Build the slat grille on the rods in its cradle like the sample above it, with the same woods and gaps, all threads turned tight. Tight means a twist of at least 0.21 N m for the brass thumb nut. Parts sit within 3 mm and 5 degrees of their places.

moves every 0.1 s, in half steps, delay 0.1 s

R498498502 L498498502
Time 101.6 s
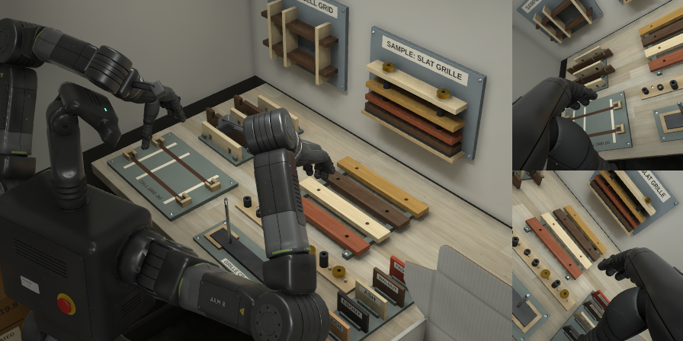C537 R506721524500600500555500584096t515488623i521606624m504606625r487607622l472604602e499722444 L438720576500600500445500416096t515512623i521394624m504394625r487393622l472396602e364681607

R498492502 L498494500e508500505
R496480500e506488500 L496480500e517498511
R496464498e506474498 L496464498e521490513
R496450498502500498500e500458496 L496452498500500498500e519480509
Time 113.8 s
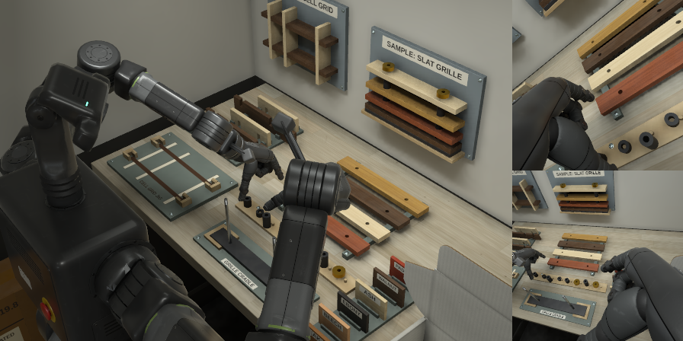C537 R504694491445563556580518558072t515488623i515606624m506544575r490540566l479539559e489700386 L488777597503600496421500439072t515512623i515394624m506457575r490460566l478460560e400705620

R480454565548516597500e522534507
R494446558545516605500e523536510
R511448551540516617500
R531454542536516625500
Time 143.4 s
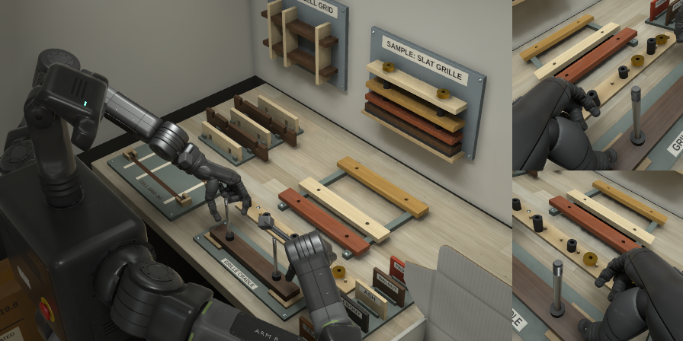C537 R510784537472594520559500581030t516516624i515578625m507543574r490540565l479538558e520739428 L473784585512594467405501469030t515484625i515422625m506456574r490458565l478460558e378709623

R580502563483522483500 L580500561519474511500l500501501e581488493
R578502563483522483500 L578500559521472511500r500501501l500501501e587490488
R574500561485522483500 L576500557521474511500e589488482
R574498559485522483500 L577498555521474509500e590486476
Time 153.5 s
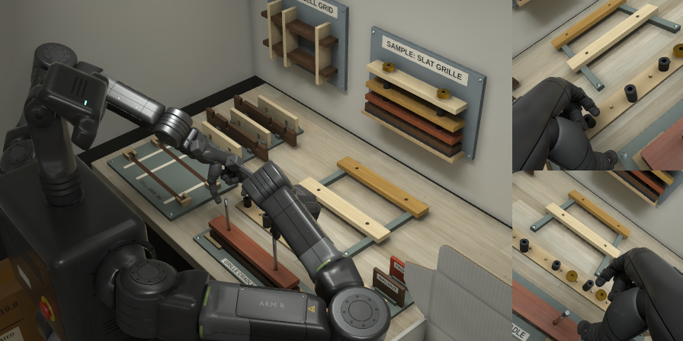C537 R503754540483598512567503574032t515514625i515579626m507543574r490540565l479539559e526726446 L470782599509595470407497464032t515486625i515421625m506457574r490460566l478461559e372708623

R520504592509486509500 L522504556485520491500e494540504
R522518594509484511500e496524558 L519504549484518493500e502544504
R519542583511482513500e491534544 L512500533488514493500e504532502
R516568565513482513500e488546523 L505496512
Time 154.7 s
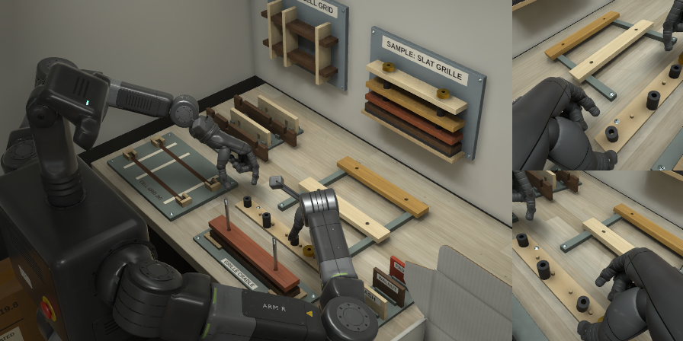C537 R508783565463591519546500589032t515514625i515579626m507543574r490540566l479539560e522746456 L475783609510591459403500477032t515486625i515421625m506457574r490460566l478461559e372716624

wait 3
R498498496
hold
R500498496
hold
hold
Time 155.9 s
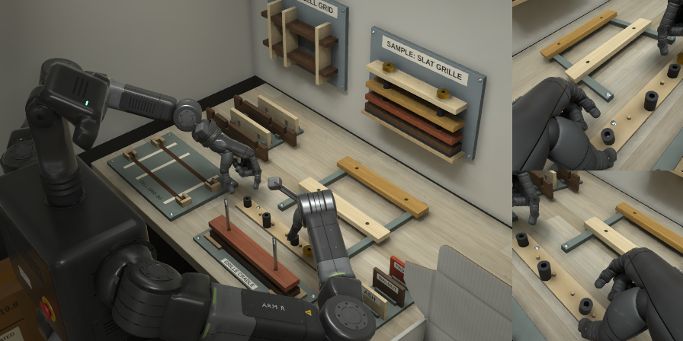C537 R507787568462591519546500589026t515518625i515575626m507543574r490540566l479539560e520748458 L477788607509591458402500478026t515482625i515425625m507457574r490460566l478461559e376717624

R496540504t500504500i500496500 L505538492t500499500i500501500
R498528500i501496499 L502528496t501495499i501505499m500500499
R500514498t500508498i501492498m500500498r500500499l500500498 L500514498t500498500i500502500m499500500
R498504498t500501500i500499500m499500500r500500501l501500500 Lt500496499i500504499
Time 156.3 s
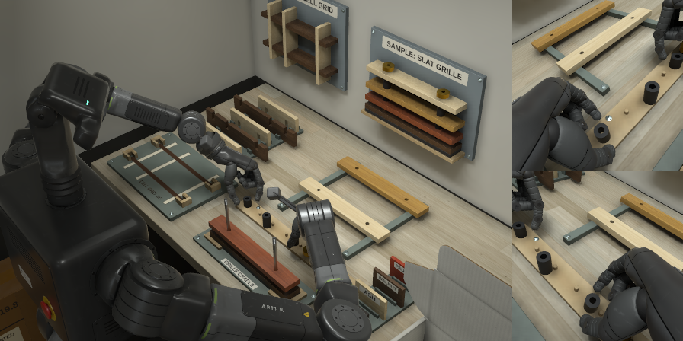C537 R506794569462591519546500589017t516523624i516568625m507543574r490540566l479539559e519751459 L478794606509590458402500478019t515477624i515429625m506457574r490460566l478461559e378721624

Ri499503501r500500501 L498498498t500492499i500508499m500500498r500500498l500500498
Ri499504501m500500501l500500501 Lt500499500i500501500m500500501r500501500l501500500
Rt500502500i500498500 Lm500500501r500500501
Rt500506500i500495500 Lt500498501i500501501l500500501
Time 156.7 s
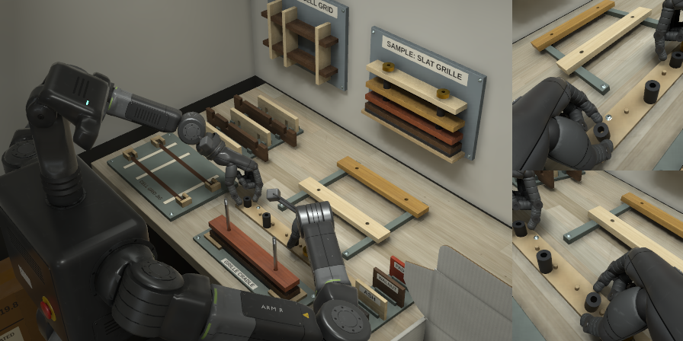C537 R506794569463591519546500589018t515523624i515570625m506543574r490540566l479539560e519751459 L478794606509590458402500478015t515474624i515432625m506457574r490460566l479461559e378721624

Ri500495500
Rt500505500i500495500 Lt500495500i500504500
Rt499504500i500495500 Lt500495500i500505500
Rt499504500i500495500 Lt500495500i500505500
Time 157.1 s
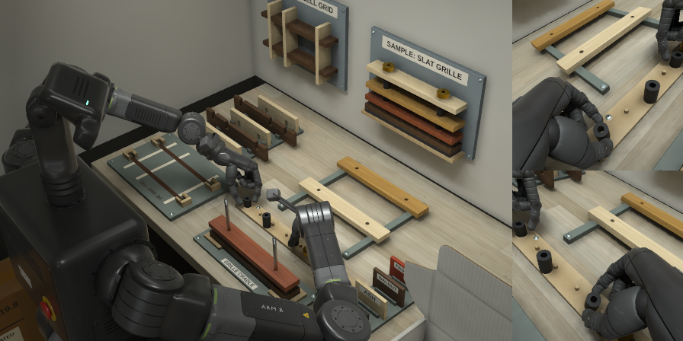C537 R506794569463591519546500589009t516529624i515564626m506543574r490540566l479539560e519751459 L478794606509590458402500478010t515470624i516435625m506457574r490460566l478461559e378721624

Rt500504500i501494500 Lt500496500i500505500
Rt500502499i500497499 Lt500499499i500502499
Rt501507497i501492497m500500498r500500498l500500499 Lt500494498i501507498m500500499r500500499l501500499
Rt502513496i502488496m500500497r500500497l501500497 Lt501488496i502511496m500500497r500500497l501500497
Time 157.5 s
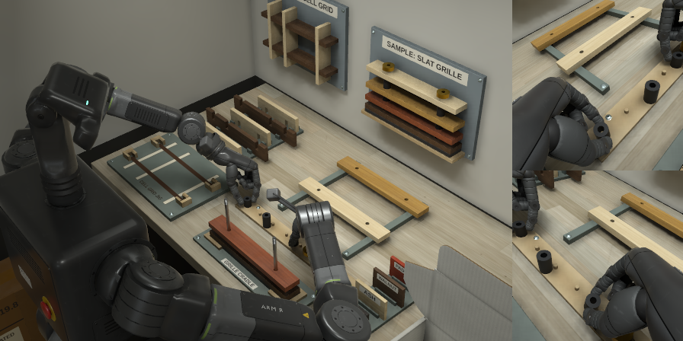C537 R506794569463591519546500589006t515531624i515561625m506543574r490540566l478539560e519751459 L478794606509590458402500478006t515468624i516438625m506457574r490460566l479461559e378721624

R500494498t501515496i502487496m500500497r500500497 L500494498t501485495i502514495
R500476498m500500497r500500497l501501497 L500472498m500500497r500500497l501500497
R500454496t501514496i502486495m500500497r500500497l501501497 L498448496m500500497r500500497
R499440490t502513496m500500497r500500497 L495432486i502513496m500500497r500500497l500500498e488462499
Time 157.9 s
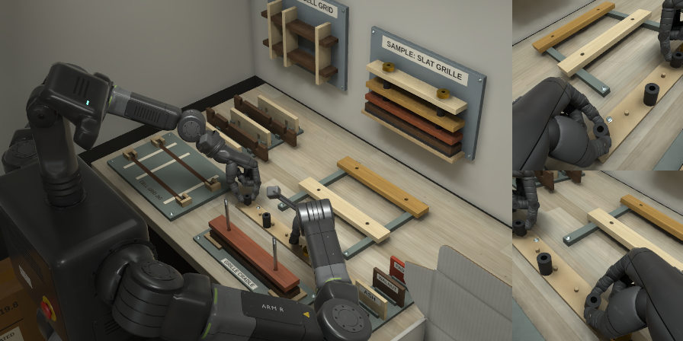C537 R506791569463591519546500589005t515532624i515561626m507544570r490540562l479539556e519751459 L478791606509590458402500478004t515467624i516439625m506457571r490460563l479461556e377720624

R497438478m500500497r500500497l500500498 L492428471m500500497r500500497l500500498
R497434456 L485422449
R494436433m500500497r500501497l500500498 L477422428m500500497r500499497l500499498
R495432420 L475416418
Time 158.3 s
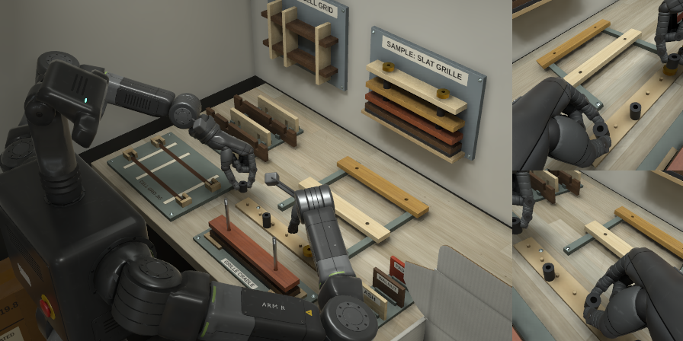C537 R506777561463591519546500589005t515532624i516560625m507544567r490540559l479540553e522743452 L475774597510591459402500478004t515467624i516438625m506456567r490460559l479460553e372710623

R496432416m500500497l500501498 L473416418t502487496m500500497l500499498
R496432416500498502500r499501499 L475424420r499499498e484460493
R493434417e501458426 L475436426
R489442423m500501498r499501499l500501499e497456430 L476460436m500499498r500499499l500499499
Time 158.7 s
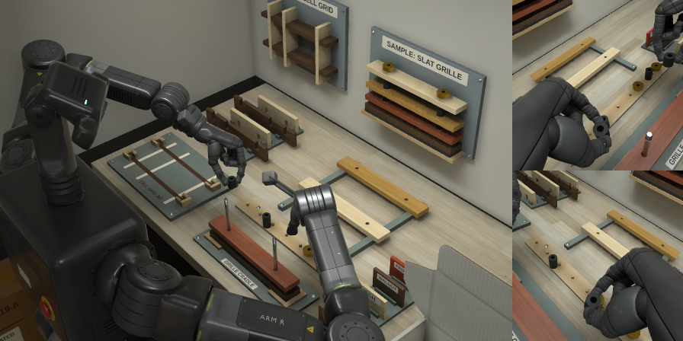C537 R505764544462591520546500589005t515532624i516560625m507544564r490541557l479541551e523736436 L470759581510591459402500478004t515467624i516438625m506456564r490459557l478459551e368702622

R484448435e492462439 L479480451
R473468456e493480461 L488496471m500499499r500498499
R466486476e495492482 L495500490
R475498490e496502496
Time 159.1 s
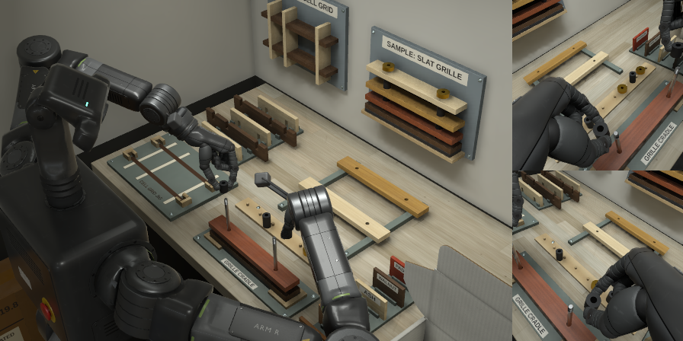C537 R500756534462591519546500589005t515532624i516560625m507545562r490542556l478542551e521731427 L467757574510591459402500478005t515467624i516438625m506455563r490457556l478458551e368701622

Re498502500
hold
hold
hold
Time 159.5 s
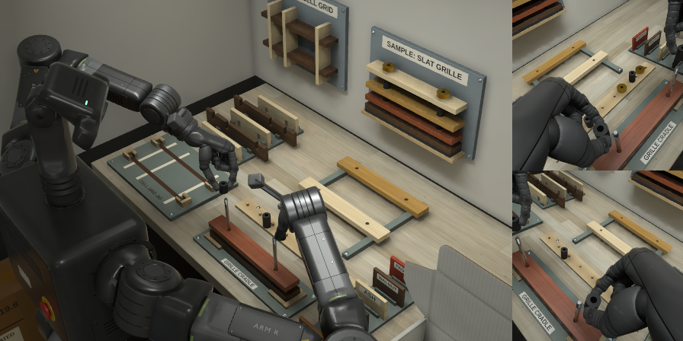C537 R499757534462590519546500589005t515532624i516560625m507545562r490542556l478542551e521731427 L467757574509591459402500478005t515467624i516438625m506455563r490457556l478458551e368700622

hold
hold
R500498502
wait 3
R490500503500500498500 L501498490
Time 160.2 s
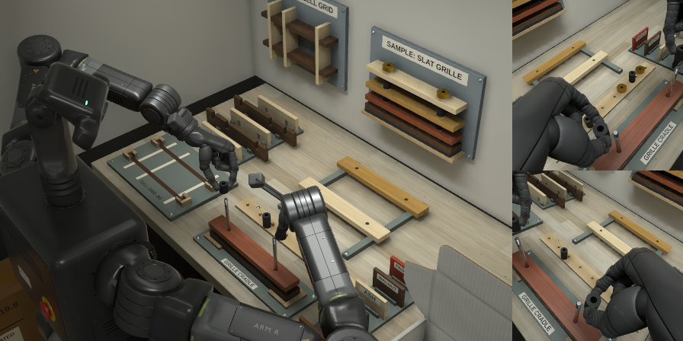C537 R499757534462590519545500589005t515532624i516560625m507545562r490542556l478542551e521731427 L467757575509591459402500478005t515467624i516438625m506455563r490457556l478458551e368700622

R484500507502500498500 L501500482502500498500
R479502509502500498500 L501502478
R484502507 L503502480
R488502505 L503502486500500498500
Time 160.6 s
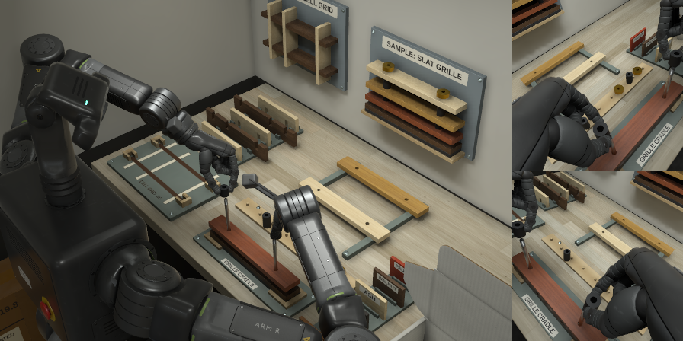C537 R496757536463591520545499589005t515532624i516560625m507545562r490542556l478542551e522732429 L468757571510591459402501478005t515467624i516438625m506455563r490457556l478458551e370700622

R494502504 L501502492
R496504502 L498504498
R498506500 L498506500
R498510498 L498510500
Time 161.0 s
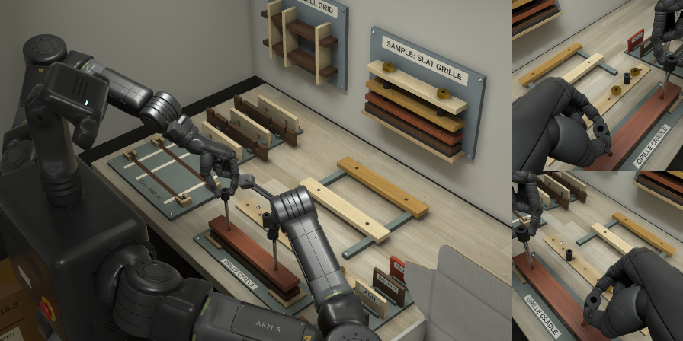C537 R495758536463591520545499589005t515532624i516560625m507545562r490542556l478542551e522733430 L468759570511591459402502478005t515467624i516438625m506455563r490457556l478458551e371701622

R500512498 L500512500
R500514498 L500512498
R500514500 L500512500
R498514500 L498514500
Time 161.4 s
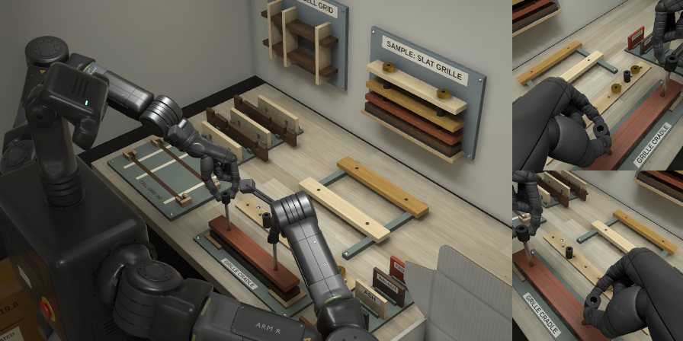C537 R495762536463591520546499589005t515532624i516560625m507545562r490542556l478542551e521734429 L468761570511591459402502478005t515467624i516438625m506455563r490457556l478458551e371702622

R498512500 L498512500
L498506498
hold
hold
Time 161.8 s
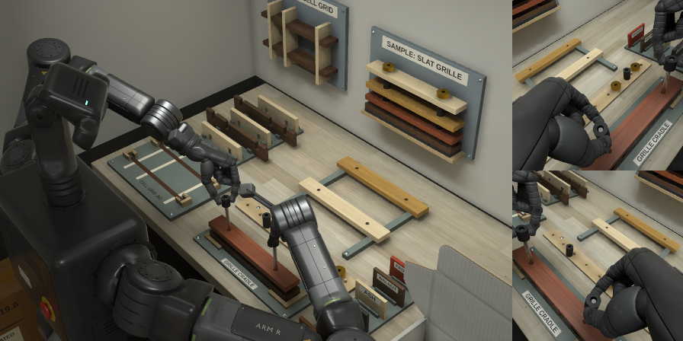C537 R495763536463591520545499589005t515532624i516560625m507545562r490542556l478542551e521735429 L468763570511591459402502478005t515467624i516438625m506455563r490457556l478458551e372703622

hold
R500506498 L500506500
R500516498 L500516500
R500530500 L498530500
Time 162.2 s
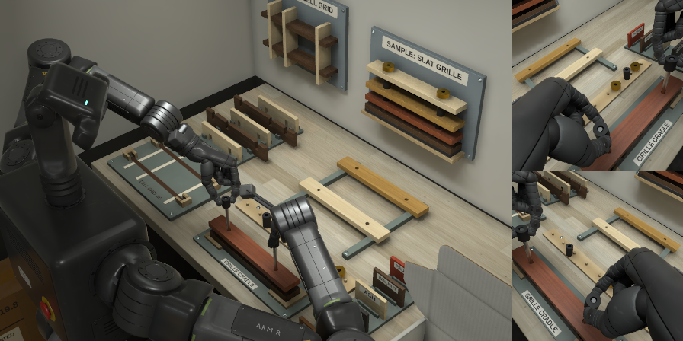C537 R495764536463591520546499589005t515532624i516560625m507545562r490542556l478542551e521735429 L468764570511591459402502478005t515467624i516438625m506455563r490457556l478458551e372703622

R498540500 L498542500
R498558500 L498558500
R498566498 L500566498e514536505
R498554498 L500554498e514526503
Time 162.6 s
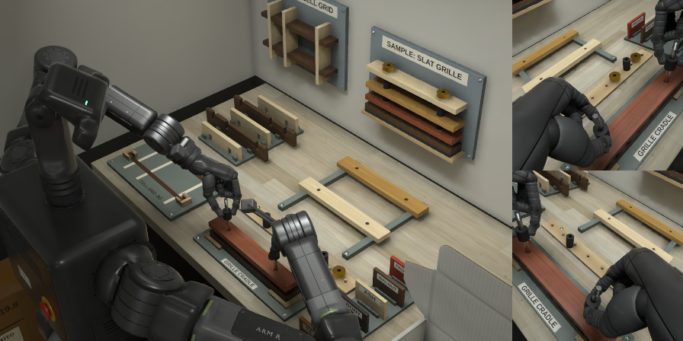C537 R495776536463591520545499589005t515532624i516560625m507545562r490542556l478542551e519741428 L468776570511591459402502478005t515467624i516438625m506455563r490457556l478458551e374710623

R498534500 L498534500
R500518500 L498518500
R500510500 L498510500
hold
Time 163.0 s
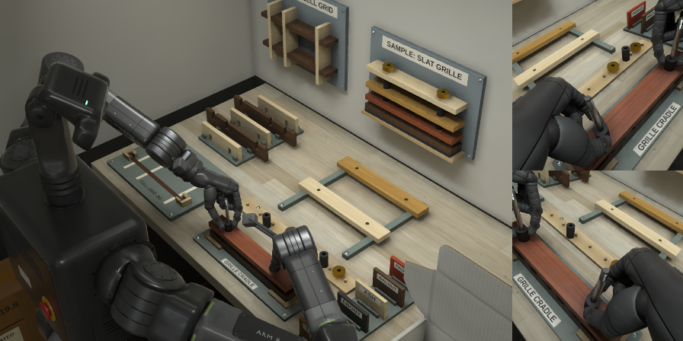C537 R495782536463591520545499589005t515532624i516560625m507545562r490542556l478542551e518743427 L468782570511591459402502478005t515467624i516438625m506455563r490457556l478458551e375713624

R498500500
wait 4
L500498500
hold
hold
hold
Rt500507498i501493498 Lt501494498i501507498
R500498498t500501500i500499500 Lt501500500i500501500
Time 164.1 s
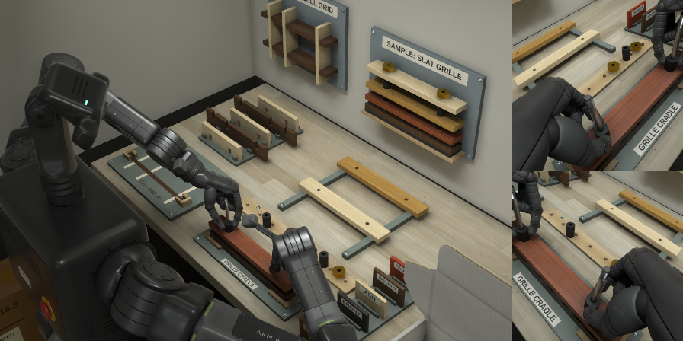C537 R495782536463591520546499589006t515532624i516560625m507545562r490542556l478542551e518743427 L468782570511591459402502478005t515467624i516438625m506455563r490457556l478458551e375713624

Rt500499500i500501500 Lt500501500i500499500
Rt500498500i500501500 Lt500501500i500498500
R498498500t500498500i500502500 Lt500502500i500498500
Rt500498500i500503500 Lt500502500i500497500
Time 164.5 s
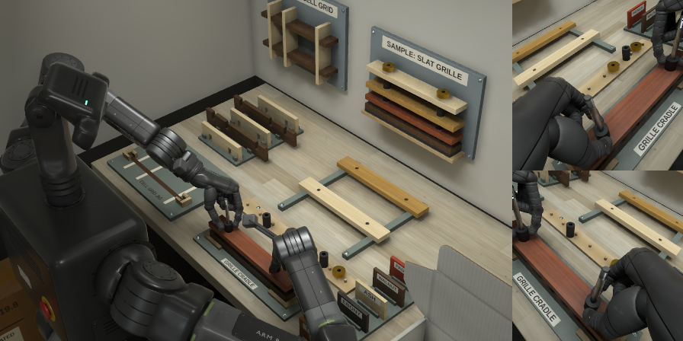C537 R495782536463591520546499589009t515529624i515562626m507545562r490542556l478542551e518743427 L468782570511591459402502478009t516469624i516436625m506455563r490457556l478458551e375713624

Rt500492500i499509500m500499504r500499504l500499503 Lt500508500i500492500m500501504r500502504l500501503
R502496498t500487500i499513500 L498496502t500514500i500487500
R512490493i500512500m500499509r501497504l501498506 L495490514m500500506r500502507l501502506
R527484488r500499505 L494482530m500500506r500500504l500501504
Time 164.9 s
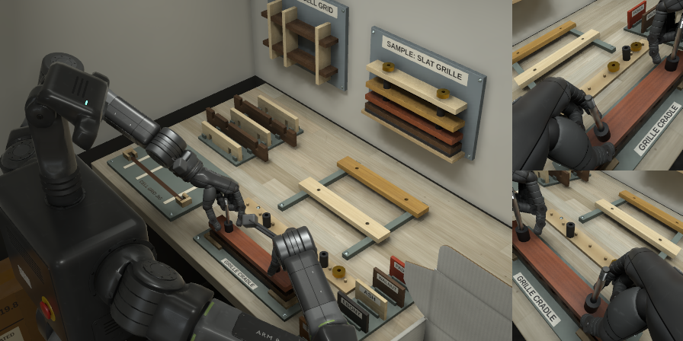C537 R496781536463591520546499589026t515518624i515575626m507544567r490540560l478540555e518742426 L468781571511591459402502478026t515481624i516424626m506456567r490459560l478460554e374712624

R549474491500502498500m499500506l500500503 L503474550502496500500m500500506r500500504l500500503
R566472500498506496500r500501503l500500502 L518472563506494502500m500500505l500500502
R579484525493510491500m500500502r500500502l500500502e516486531 L546484569510490505500m500500503r500500502e530470498
R585502552491514489500r500500502e522496562 L574500569512486507500e566478498
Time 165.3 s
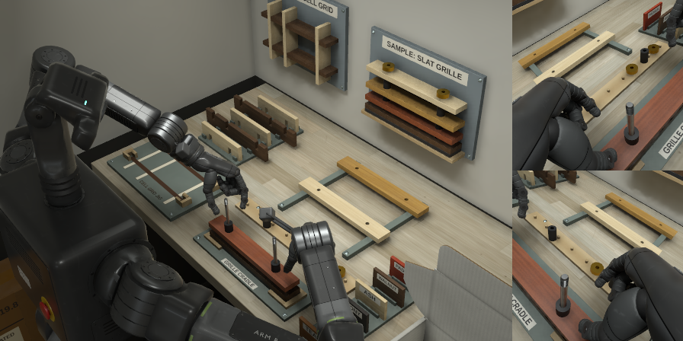C537 R508777536467592519549499587030t515516624i515578626m506543573r490540565l478539559e519738427 L471777583511592463403501474030t515484624i516422626m506456574r490459564l478461558e374707623

R588510568491518489500 L588510570514482507500r500501501l501500501e582484495
R588512570489520489500 L590512568514482507500r500501501
R586510568489518487500 L588510568516482507500r500501501
R584508566491518485500 L586510566516482507500l500500501
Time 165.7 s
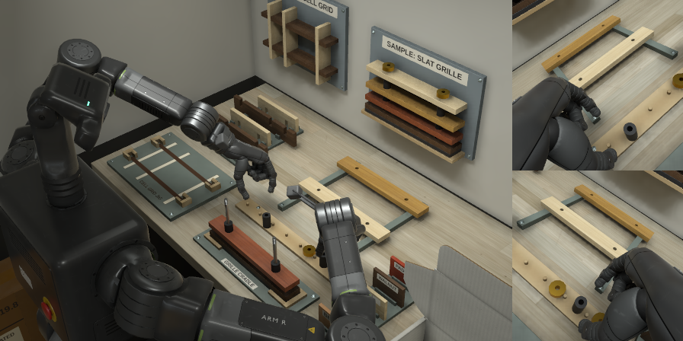C537 R527780550476596515559502580030t515516624i515578626m506543574r490540566l478539559e523739444 L490780598510596473407499462030t515484624i516422626m506456574r490460566l479461559e392704621

R584510566491518485500 L584508566516482507500e590498478
R586510568491518487500 L586510566514482505500e592504470
R586510568491518487500 L588510566514482505500
R586512566489518485500 L586512566516482507500
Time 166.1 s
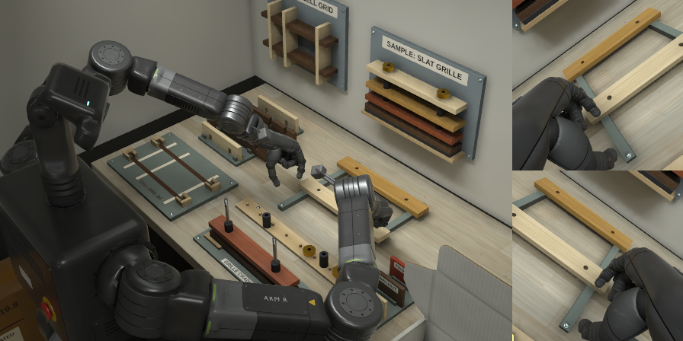C537 R546782564485598511569502572030t515516624i515578626m506543574r490540566l478539559e523739463 L508782613507598483413498451030t515484624i516422626m506456574r490460566l479461560e410705616

R586510566489518485500e481480607 L586510566516482507500
R582510565491518487500e472478614 L584510564516482505500
R567506554493516488500e467480602 L569508553514486505500
R548506537495510490500 L548508537510490503500
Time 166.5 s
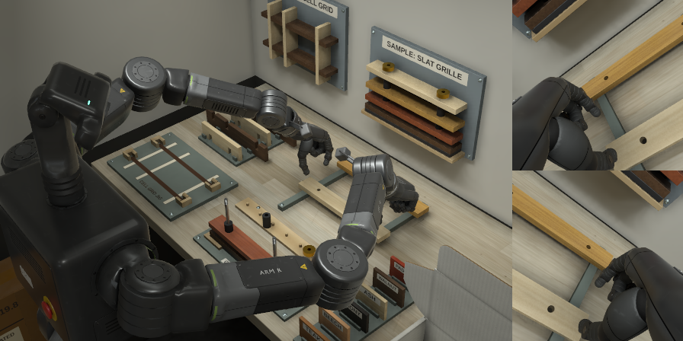C537 R563785577494600505577502563030t515516624i515578626m506543574r490540566l478539559e518735485 L525785626504600493419499441030t515484624i516422626m506456574r490460566l479461560e428713606

R527500520498506494500 L525502520506494500500
hold
hold
R496498498500500498500
